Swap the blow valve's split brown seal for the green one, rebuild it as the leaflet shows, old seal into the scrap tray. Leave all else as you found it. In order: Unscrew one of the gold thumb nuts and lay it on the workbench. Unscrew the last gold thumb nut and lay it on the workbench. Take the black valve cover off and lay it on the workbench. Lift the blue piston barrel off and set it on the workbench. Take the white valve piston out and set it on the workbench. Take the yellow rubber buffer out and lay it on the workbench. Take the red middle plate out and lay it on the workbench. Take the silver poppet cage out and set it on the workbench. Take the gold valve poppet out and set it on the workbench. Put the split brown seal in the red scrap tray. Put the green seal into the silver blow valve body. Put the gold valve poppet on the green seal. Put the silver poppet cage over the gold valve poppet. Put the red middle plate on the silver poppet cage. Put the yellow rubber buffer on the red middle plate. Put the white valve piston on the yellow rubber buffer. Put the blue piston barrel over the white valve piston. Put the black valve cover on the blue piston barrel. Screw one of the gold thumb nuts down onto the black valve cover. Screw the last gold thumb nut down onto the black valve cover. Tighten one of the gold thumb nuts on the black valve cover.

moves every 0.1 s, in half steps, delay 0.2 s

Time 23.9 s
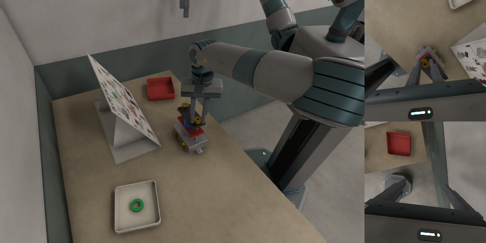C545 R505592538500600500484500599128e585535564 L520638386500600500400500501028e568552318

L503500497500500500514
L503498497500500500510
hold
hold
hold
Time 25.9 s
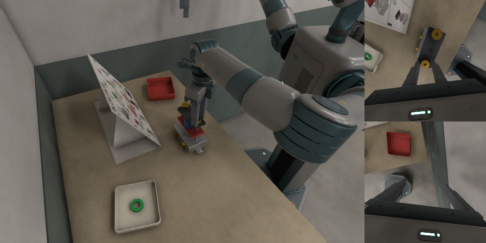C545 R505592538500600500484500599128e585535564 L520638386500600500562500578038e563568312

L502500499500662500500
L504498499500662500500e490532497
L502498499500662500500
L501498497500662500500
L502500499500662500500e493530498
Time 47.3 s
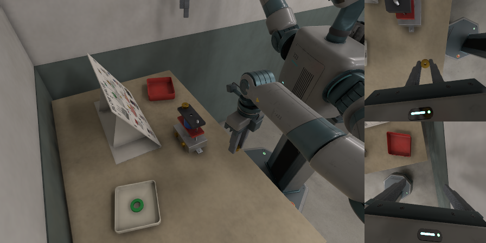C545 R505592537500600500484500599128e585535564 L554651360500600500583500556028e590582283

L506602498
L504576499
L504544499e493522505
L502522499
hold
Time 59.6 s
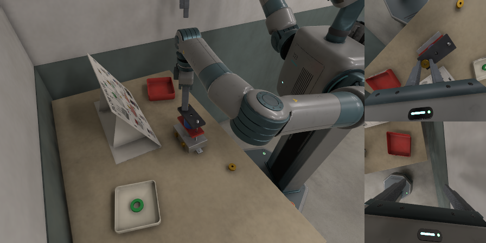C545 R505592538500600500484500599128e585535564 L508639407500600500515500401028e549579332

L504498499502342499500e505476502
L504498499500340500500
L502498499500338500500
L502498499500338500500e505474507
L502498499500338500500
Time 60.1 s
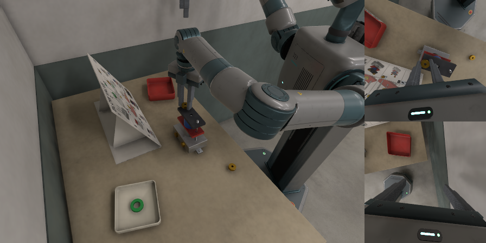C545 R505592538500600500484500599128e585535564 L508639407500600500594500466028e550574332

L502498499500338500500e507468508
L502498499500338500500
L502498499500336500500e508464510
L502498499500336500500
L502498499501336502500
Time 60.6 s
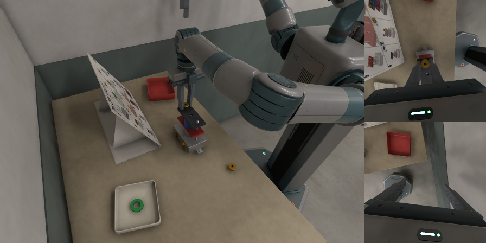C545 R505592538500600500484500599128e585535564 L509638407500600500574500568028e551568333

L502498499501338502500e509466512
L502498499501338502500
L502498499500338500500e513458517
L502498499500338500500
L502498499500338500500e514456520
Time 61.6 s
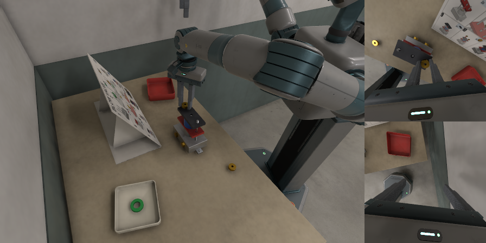C545 R505592538500600500484500599128e585535564 L508638407500600500403500525028e557552339

hold
hold
hold
L501498497500500500514
L501498497500500500510
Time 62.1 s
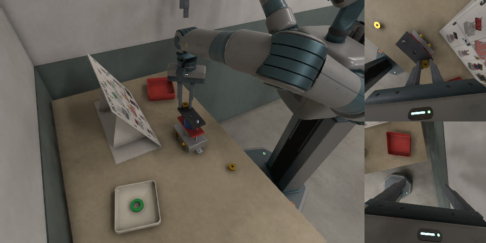C545 R505592538500600500484500599128e585535564 L508638407500600500400500510028e557551339

hold
L504496499
L504496499501502502500
L504498499501538502500
L504500499500586500500e488528490
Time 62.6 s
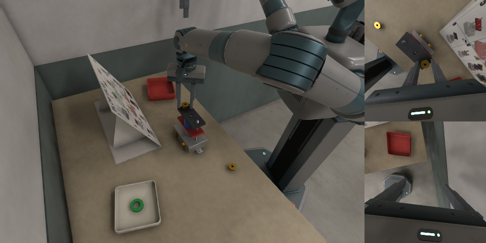C545 R505592538500600500484500599128e585535564 L508638407500600500401500510038e557551339

L504502499500628500500
L501500497498650501500
L501500497500658500500e482548485
L501498497500662500500
L502498499500662500500
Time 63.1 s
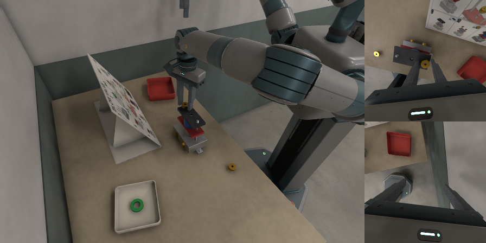C545 R504592538500600500484500599128e585535564 L508638407500600500435500576038e555558336

L504498499500662500500e486540492
L502498499498662501500
L501498497498662501500
L502500499500662500500e487542494
L503500497500662500500
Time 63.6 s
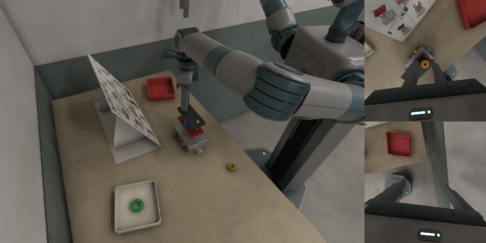C545 R505592538500600500484500599128e585535564 L508638407500600500538500593038e552565334

L503500497500662500500e490534495
L504498499500662500500
L504498499500662500500
L502498499500662500500e490532502
L501498497501662502500
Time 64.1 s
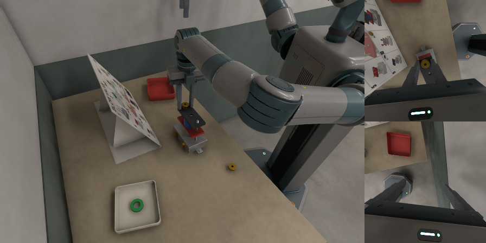C545 R505592538500600500484500599128e585535564 L508638407500600500600500509038e550572332

L501498497501662502500e494524500
L504498499501660502500
L502498499500658500500
L502498499498656501500e492528503
L502500499498656501500
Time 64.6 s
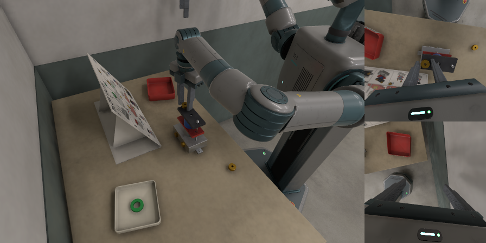C545 R505592538500600500484500599128e585535564 L508638407500600500563500422038e549576332

L504500499500654500500e494522502
L504498499500654500500
L503498497500630500500
L503498497500586500500
hold
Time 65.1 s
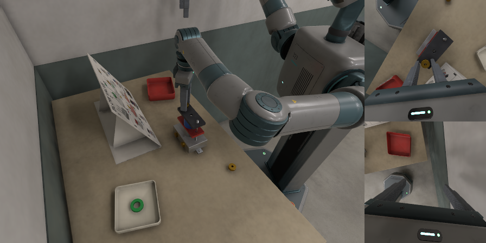C545 R505592538500600500484500599128e585535564 L508638407500600500457500410038e548582332

L502498499
hold
hold
hold
L501498497500500500484
hold
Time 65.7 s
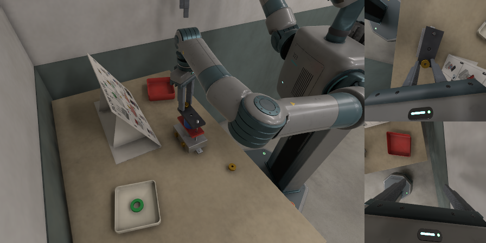C545 R505592538500600500484500599128e585535564 L508638407500600500440500420038e548583332

hold
hold
L504498499501476502500
L504498499501430502493e501490502
L504498499500388500500
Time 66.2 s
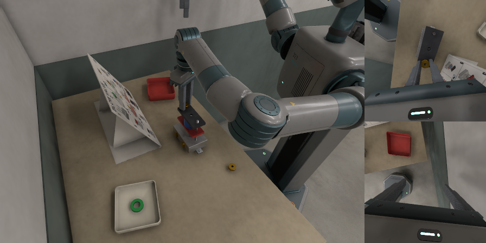C545 R505592538500600500484500599128e585535564 L508638407500600500442500418028e548583332

L504498499500362500500e503478503
L504498499500352500500
L504498499500348500500e505476502
L504498499500346500500
L504498499500342500500
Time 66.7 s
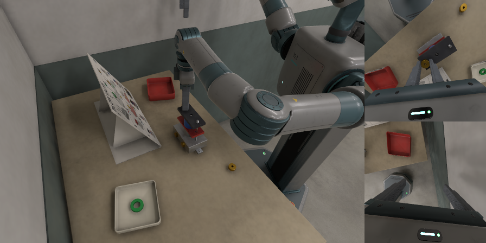C545 R505592538500600500484500599128e585535564 L508638407500600500524500403028e549579332

L504498499501340502500e505476502
L502498499501338502500
L502498499501338502500e506472504
L502498499501338502500
L502498499501338502500e507466508
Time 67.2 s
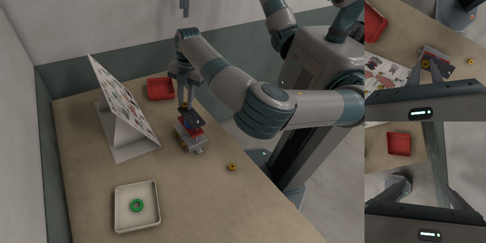C545 R505592538500600500484500599128e585535564 L508638407500600500593500464028e550575332

L502498499501338502500
L502498499503338501500
L502498499503338501500e509466507
L502498499500338500500
L502498499500338500500
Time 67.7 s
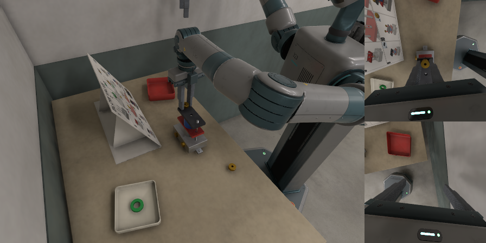C545 R505592538500600500484500599128e585535564 L508638407500600500567500574028e552568333

L502498499500338500504e510464511
L502498499501336502500
L502498499501336502500e512460515
L502498499501338502500
L502498499501338502500e513458519
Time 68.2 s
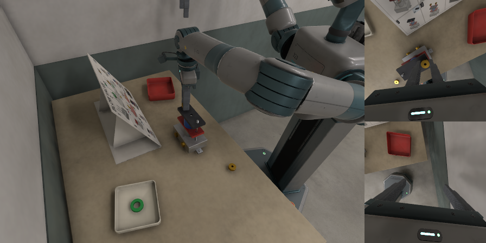C545 R505592538500600500484500599128e585535564 L509638407500600500465500594028e554560335

L502498499503338501500
L501498497503352501500e514458520
L501498497503396501500
L501498497500442500500
hold
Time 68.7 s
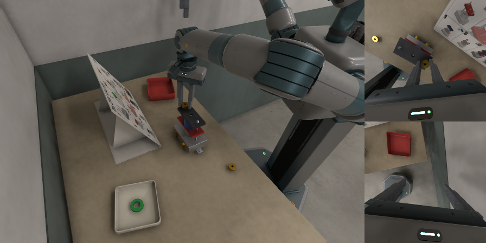C545 R505592538500600500484500599128e585535564 L508638407500600500402500520028e557552338

hold
hold
hold
L501498497500500500515
L501498497500500500510
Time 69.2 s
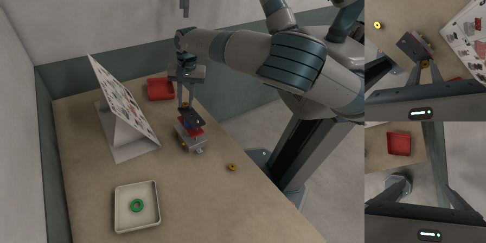C545 R505592538500600500484500599128e585535564 L508638407500600500400500510028e557551339

L504498499
L504496499
L504496499501514502500
L504498499501558502500
L504500499500604500500e487534488
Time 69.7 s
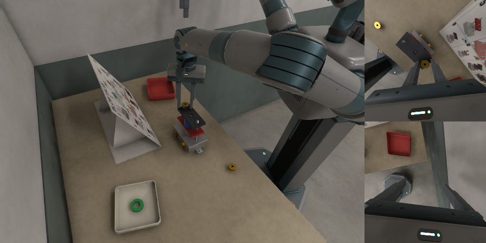C545 R505592538500600500484500599128e585535564 L508638407500600500401500511038e557551339

L503502497500638500500
L501500497500654500500
L501498497500660500500e482546487
L502498499498662501500
L502498499498662501500
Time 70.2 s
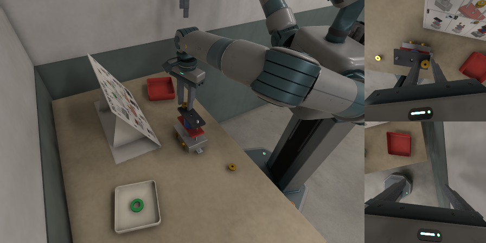C545 R504592538500600500484500599128e585535564 L508638407500600500442500582038e555559335

L504500499498662501500e485542493
L504500499500662500500
L501498497500662500500e487538494
L503498497500662500500
L501498497500662500500e489534498
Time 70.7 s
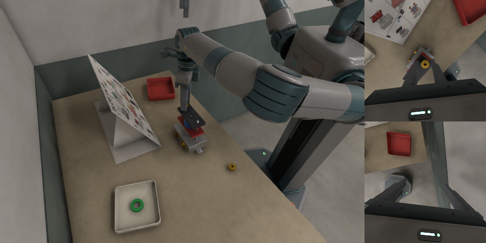C545 R505592538500600500484500599128e585535564 L508638407500600500536500593038e552565334

L502500499500662500500
L502500499498662501500
L502498499500662500500e490532502
L504498499500662500500
L504498499500662500500
